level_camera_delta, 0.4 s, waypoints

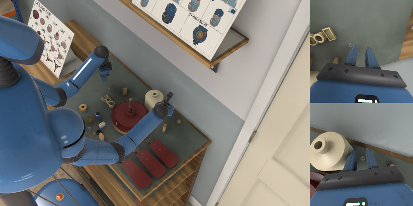R 155 1431 1131, 24 68 69, 95 0 -32, 30. L -202 1399 1302, -2 99 15, -29 -15 94, 28. Base. Camera 2284, 5 78 63, 100 -6 0

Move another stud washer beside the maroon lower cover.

R500525500 L500500500500500500500 B500500500
